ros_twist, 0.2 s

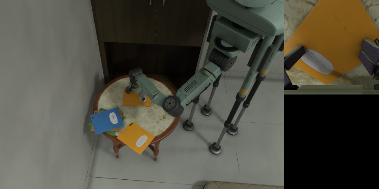R 481 -401 524, 0 -2 -100, -1 -100 2, 120. Base. Camera 1202 410 1933, -43 -45 -79, -72 69 0

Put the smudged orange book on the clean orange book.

twist: {linear: {x: 0.049, y: 0.137, z: 0.000}, angular: {x: -0.02, y: 0.01, z: -0.64}}
gripper: {position: 0.120}
cmd_vel: {linear: {x: 0.000, y: 0.000}, angular: {z: 0.00}}
